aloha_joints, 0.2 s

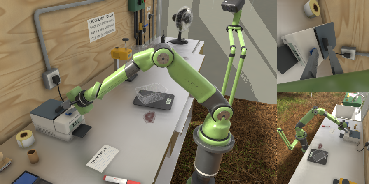R joints -23 42 85 94 -21 20, 631 181 132, 82 0 -57, 57 0 82, 29. Camera 36 734 647, 34 -79 -50, -92 -39 -1
[-0.393, 0.733, 1.487, 1.636, -0.374, 0.351, 0.28]

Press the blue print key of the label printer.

[-0.392, 0.740, 1.485, 1.636, -0.374, 0.350, 0.29]
